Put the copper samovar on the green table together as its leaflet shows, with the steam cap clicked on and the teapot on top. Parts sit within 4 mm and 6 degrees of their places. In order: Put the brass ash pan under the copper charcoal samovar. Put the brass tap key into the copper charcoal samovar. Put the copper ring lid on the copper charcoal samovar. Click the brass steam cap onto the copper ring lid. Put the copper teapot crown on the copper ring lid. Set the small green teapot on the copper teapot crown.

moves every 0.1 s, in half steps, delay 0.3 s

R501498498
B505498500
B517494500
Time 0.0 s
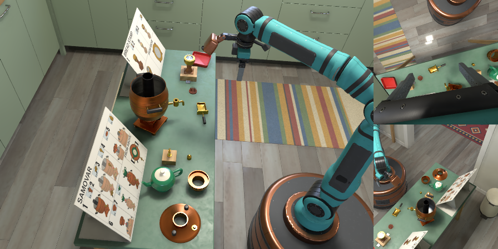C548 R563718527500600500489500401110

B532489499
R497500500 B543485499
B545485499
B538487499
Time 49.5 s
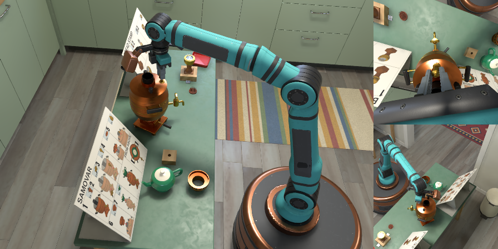C548 R482725523501600500544499410019

hold
R502498497
hold
hold
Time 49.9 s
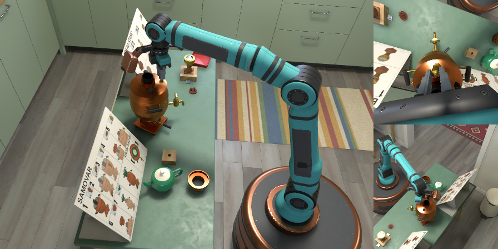C548 R482726523501600500544499410019

hold
hold
R502496497
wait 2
R502500494
R502504494
R503508492
R504510495
R504510495
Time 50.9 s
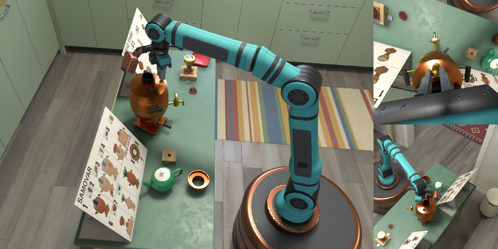C548 R482726522501600500544499410019

R502512497
R502512497
R501512498
R501512498
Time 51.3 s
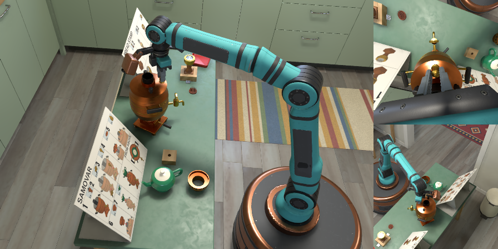C548 R482728522501600500544499410019

R501512498
R501516498
R501512498
R501506498500500500500
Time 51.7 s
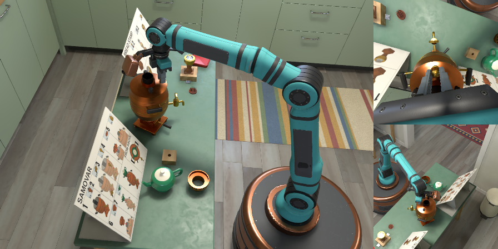C548 R482730522501600500544499410019

R501502498
R501500498
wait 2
R502498497500500500515
hold
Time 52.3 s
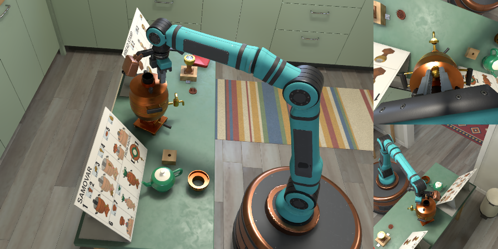C548 R482730522501600500544500410019

hold
hold
hold
hold
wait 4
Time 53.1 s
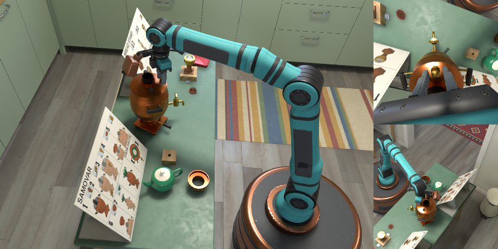C548 R482730522501600500544500410034

R501482498
R504466498
R517452491
R536450480
R564470461
R587498441500498500500
R598526424
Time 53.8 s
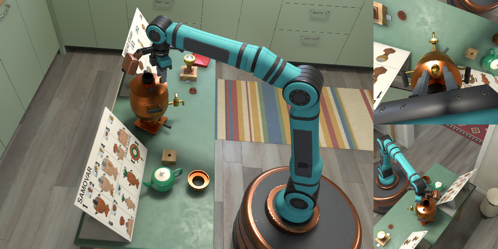C548 R483726521501600500544500410034

R597540413500496500500
R584552406500496500500
R574556400500496500540
R563562394500496500540
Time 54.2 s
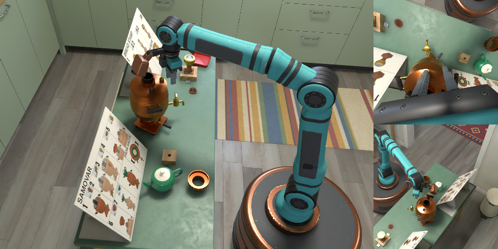C548 R494725514501600500544500410034

R554564392500494500540
R545568391499494502540
R538570387499494502532
R532572388
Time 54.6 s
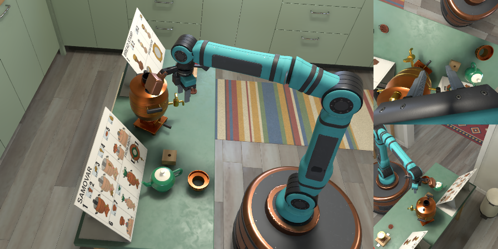C548 R507734498501600500546500411060

R528574387500496500500
R525574387500496500500
R525574387497494500500
R525574387497494500500
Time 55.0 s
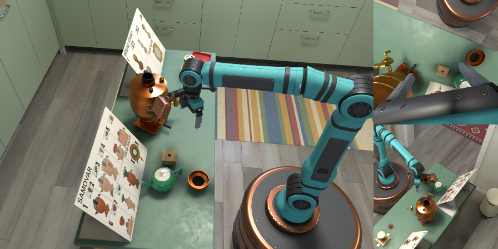C548 R513745480500600501549500413110

R525574387497494500500
R525574387499494502500
R525572387
R523572393499496502500
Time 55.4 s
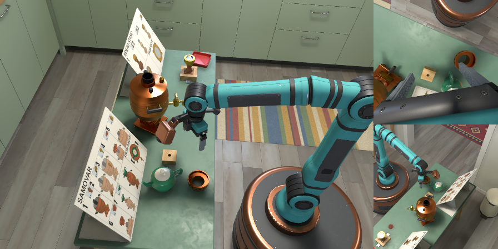C548 R517758462501600501552500414110

R521568402497496500500
R516562428
R510554455
R506536479
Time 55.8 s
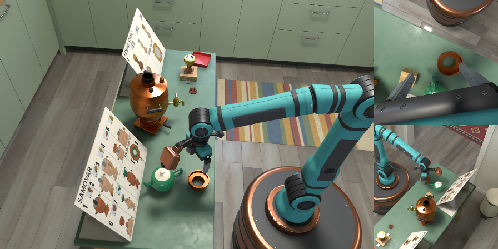C548 R521770444500600501554501416110

hold
R502504497500498500500
hold
hold
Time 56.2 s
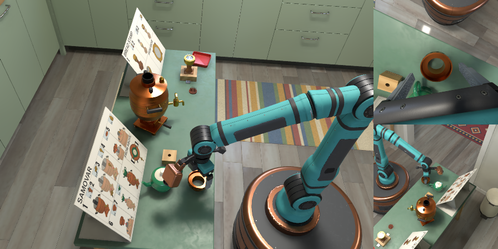C548 R523780435500600500555500417110

R502498501
hold
hold
R502498504
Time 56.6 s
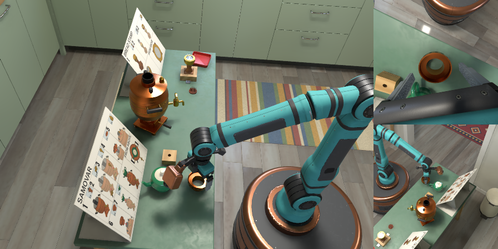C548 R523781434500600500556500417110

hold
hold
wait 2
R502516501
R500534503
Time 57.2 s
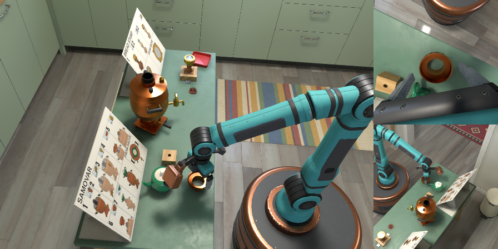C548 R523781435500600500556500417110

R500542503
R499536502
R502522501
R502512501
hold
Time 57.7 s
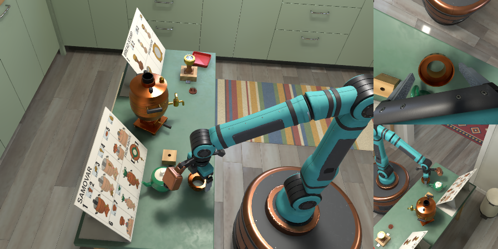C548 R523785435501600500556500417110

hold
R501500498499502502460
R501498498499502502460
R503498500500500500460
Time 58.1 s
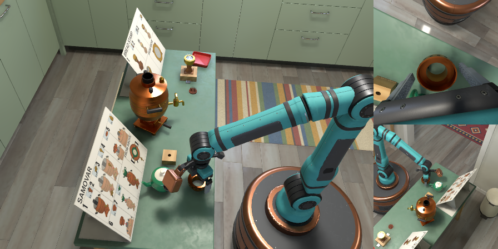C548 R523788435501600500556500417110

R502498501500500500490
R502498501500500500490
R502498501500500500490
hold
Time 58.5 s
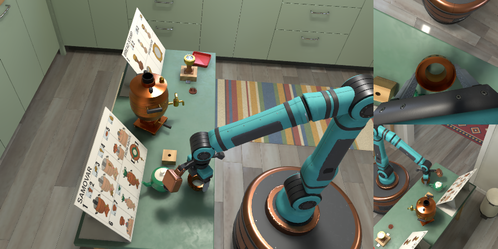C548 R523788435500600500555500417086

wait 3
R502482501
R500466503
R494440511
R487422523
R473408545
R460402563
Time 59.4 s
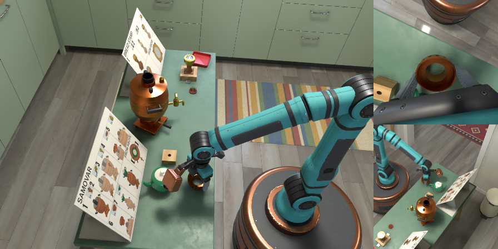C548 R523787435500600500556500417086

R452402577
R448402582
R449402584
R446402585
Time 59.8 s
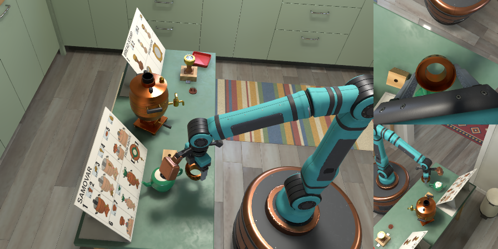C548 R519773441500600500556499417086

R448400586
R446400585
R449402584
R447402583
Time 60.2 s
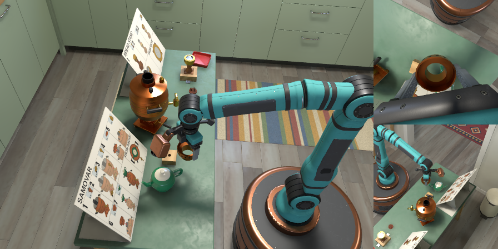C548 R510758454500600499556499417086

R447404583
R446404585
R446408588
R444410591
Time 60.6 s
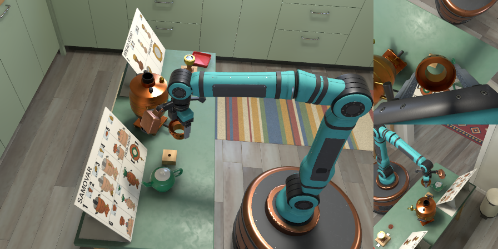C548 R502744466500600499556499417086

R443414592
R440418595
R439424597
R436428600
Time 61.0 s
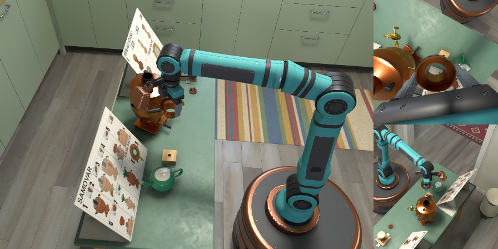C548 R492727482500600499556499417086

R435436602
R434444603
R436460600
R444476591
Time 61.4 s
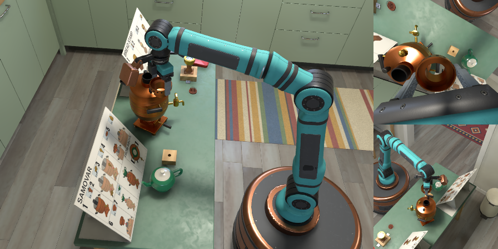C548 R482714498500600499556499417086

R460502563
R477522535
R493528512
R500522503
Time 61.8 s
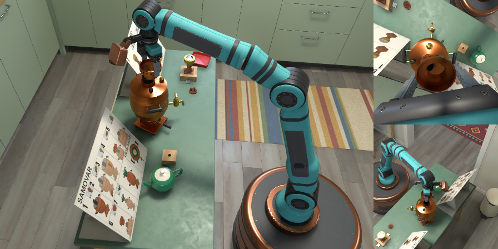C548 R472707512500600499556499417086

R501512498
R501506498
hold
R501500498
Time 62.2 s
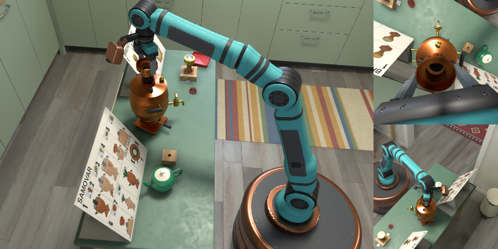C548 R468711519501600500556499417086

hold
R502498497
hold
hold
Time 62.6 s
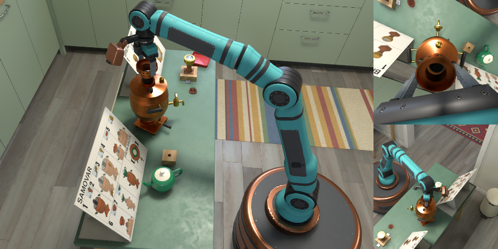C548 R468712519500600500556500417086

hold
hold
hold
R502496497
R502496494
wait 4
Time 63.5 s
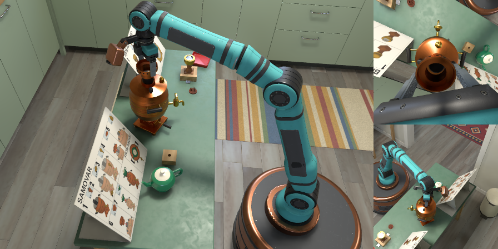C548 R468713519500600500556500417086

R502498497
R504500495
R505504494
R504508495
R502510497
R502512497
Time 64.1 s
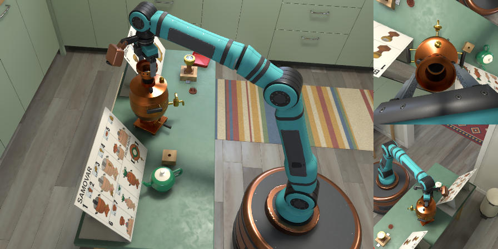C548 R468713518500600500556500417086

R502512497
R502512497
R501512498
R501512498
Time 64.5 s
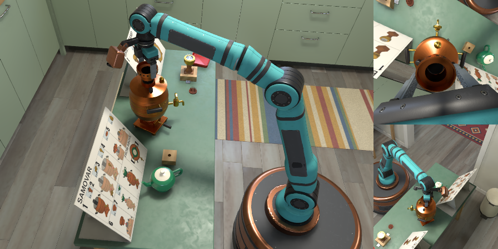C548 R468715518500600500556500417086

R501512498
R502512497
R502510497
hold
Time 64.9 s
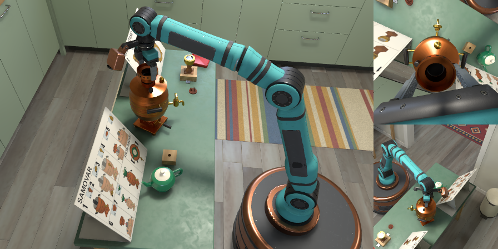C548 R468718518500600500556500417086

hold
R501496498
hold
hold
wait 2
